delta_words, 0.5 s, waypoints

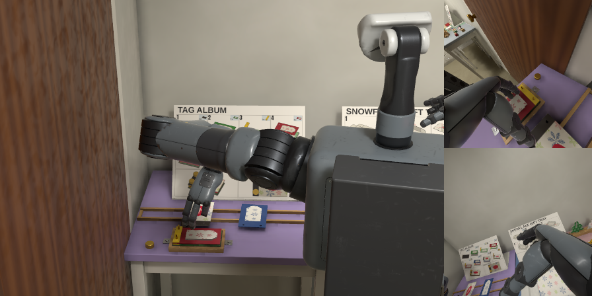R 497 574 1427, -80 50 33, 38 1 92, 96, tips 17 -13 122, 29 106 123, 6 107 125, -18 107 121. L -84 903 1537, -13 94 32, 34 -26 90, 88, tips 17 6 124, 28 -99 125, 6 -99 124, -13 -40 67. Base. Camera 1787, 0 42 91, 100 1 0

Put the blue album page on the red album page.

R left 1 up 1 away 1 L right 70 up 20 away 40 tipaway 16 cw 30 tipleft 18 close 1t500500500i500499499m500500500r500500500
